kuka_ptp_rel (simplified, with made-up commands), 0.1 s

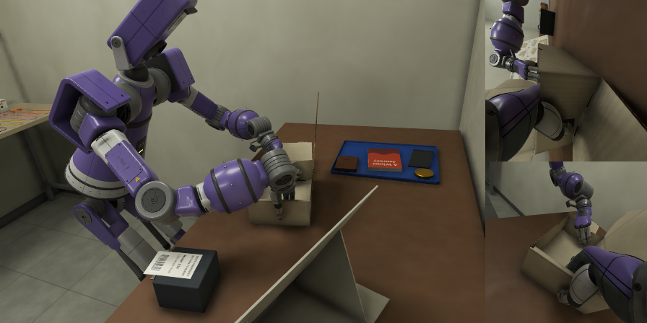R joints 77 26 -39 76 80 -90 -65, 536 -99 41, 0 -1 -100, -12 99 -1, 27, tips 16 31 123, 21 72 125, 4 73 125, -13 72 122. L joints 45 45 -34 115 45 -43 -59, 532 139 25, 72 8 -69, -10 99 1, 0, tips 16 -38 124, 21 -51 126, 4 -50 125, -12 -48 121. Torso joints 399. Base. Camera 750 -905 611, -33 84 -43, 94 31 -11

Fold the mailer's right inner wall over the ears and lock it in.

R: PTP_REL {A1 0.05, A2 0.01, A3 0.02, A4 -0.09, A5 0.02, A6 -0.04, A7 -0.07}
R: GRIP(9.2)
R: SET_thumb({thumb_x 0.1, thumb_y 2.8, thumb_z -0.7})
R: SET_index({index_x -0.9, index_y -1.4, index_z -0.7})
R: SET_middle({middle_x 0.0, middle_y -1.3, middle_z 0.0})
L: GRIP(0.5)
